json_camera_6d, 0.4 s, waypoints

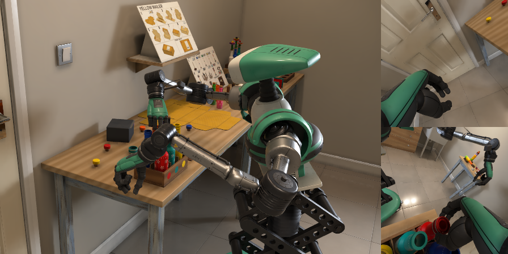R -109 28 1613, -3 93 37, 19 36 -91, 32, tips 15 21 124, 24 69 126, 6 69 125, -10 42 56, -22 41 51. L -174 182 1241, -5 93 36, 94 17 -30, 13, tips 15 -33 124, 24 -61 125, 6 -61 125, -10 -40 66, -21 -40 59. Base. Camera 822, 5 -93 -36
{"right": {"position": [-0.109, 0.028, 1.613], "rotation": [0.981, -0.045, 0.190, 0.193, 0.365, -0.911], "gripper": 0.032, "thumb": [0.015, 0.021, 0.124], "index": [0.024, 0.069, 0.126], "middle": [0.006, 0.069, 0.125], "ring": [-0.010, 0.042, 0.056], "little": [-0.022, 0.041, 0.051]}, "left": {"position": [-0.174, 0.182, 1.241], "rotation": [0.344, -0.321, 0.883, 0.938, 0.170, -0.303], "gripper": 0.013, "thumb": [0.015, -0.033, 0.124], "index": [0.024, -0.061, 0.125], "middle": [0.006, -0.061, 0.125], "ring": [-0.010, -0.040, 0.066], "little": [-0.021, -0.040, 0.059]}, "base": [0.000, 0.000, 0.000]}

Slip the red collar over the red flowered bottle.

{"right": {"position": [-0.111, 0.069, 1.630], "rotation": [0.981, -0.039, 0.192, 0.193, 0.366, -0.910], "gripper": 0.018, "thumb": [0.017, 0.039, 0.120], "index": [0.023, 0.059, 0.123], "middle": [0.006, 0.061, 0.122], "ring": [-0.010, 0.042, 0.056], "little": [-0.021, 0.041, 0.052]}, "left": {"position": [-0.174, 0.182, 1.241], "rotation": [0.352, -0.325, 0.878, 0.934, 0.178, -0.309], "gripper": 0.013, "thumb": [0.015, -0.033, 0.124], "index": [0.024, -0.061, 0.125], "middle": [0.007, -0.060, 0.124], "ring": [-0.010, -0.040, 0.066], "little": [-0.021, -0.040, 0.059]}, "base": [0.000, 0.000, 0.000]}
